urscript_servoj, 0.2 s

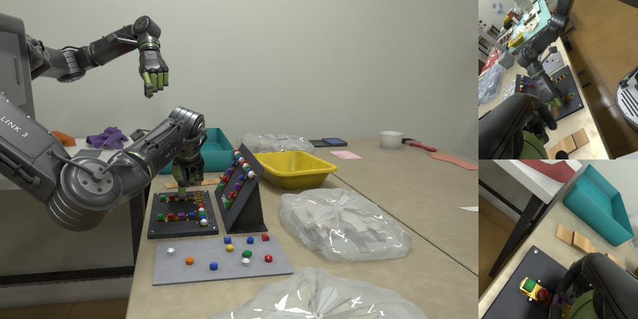R joints 47 8 -58 87 62 -73 -30, 424 98 777, 0 0 -100, 2 100 0, 2, tips 18 33 107, 18 57 109, 7 44 69, -10 41 61, -21 40 55. L joints 32 82 -12 111 121 -89 -51, 342 338 997, 0 0 -100, -17 99 0, 17, tips 17 -25 106, 17 -70 108, 6 -44 74, -10 -40 66, -21 -39 59. Torso joints 360. Base. Camera 420 -847 1098, 15 96 -23, 99 -15 0
servoj([0.8134, 0.1427, -1.0059, 1.5150, 1.0826, -1.2746, -0.5271]) # right
rq_move(248) # right
set_thumb([0.018, 0.033, 0.107]) # right
set_index([0.018, 0.057, 0.109]) # right
set_middle([0.007, 0.044, 0.069]) # right
set_ring([-0.010, 0.041, 0.061]) # right
set_little([-0.021, 0.040, 0.055]) # right
servoj([0.5552, 1.4378, -0.2089, 1.9358, 2.1092, -1.5512, -0.8912]) # left
rq_move(209) # left
set_thumb([0.017, -0.025, 0.106]) # left
set_index([0.017, -0.070, 0.108]) # left
set_middle([0.006, -0.044, 0.074]) # left
set_ring([-0.010, -0.040, 0.066]) # left
set_little([-0.021, -0.039, 0.059]) # left
set_torso([0.360])
set_base([0.000, 0.000, 0.0000])

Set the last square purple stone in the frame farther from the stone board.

servoj([0.8041, 0.1429, -1.0092, 1.5169, 1.0663, -1.2647, -0.5143]) # right
rq_move(255) # right
set_thumb([0.017, 0.034, 0.106]) # right
set_index([0.019, 0.053, 0.107]) # right
set_middle([0.007, 0.044, 0.070]) # right
set_ring([-0.010, 0.041, 0.062]) # right
set_middle([0.006, -0.043, 0.074]) # left
